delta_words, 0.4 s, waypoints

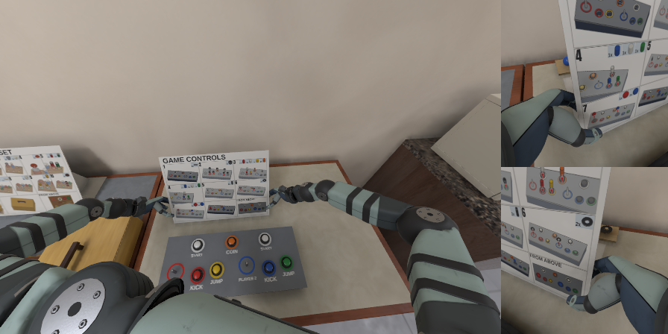R 69 647 349, -68 66 -33, -8 38 92, 34, tips 13 16 105, 20 62 106, 5 62 106, -8 34 56. L -320 646 314, 73 65 -20, 8 -37 -93, 34, tips 13 -16 105, 20 -62 106, 5 -62 106, -8 -34 55. Base. Head 16 49. Camera 1518, 0 76 65, 100 0 0

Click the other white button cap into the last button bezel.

R right 1 near 11 open 1t500500500i500500500m500501501r500500500 L right 1 near 10 close 1t500500500i500499500m500500500r500500500 B500500500 E499500
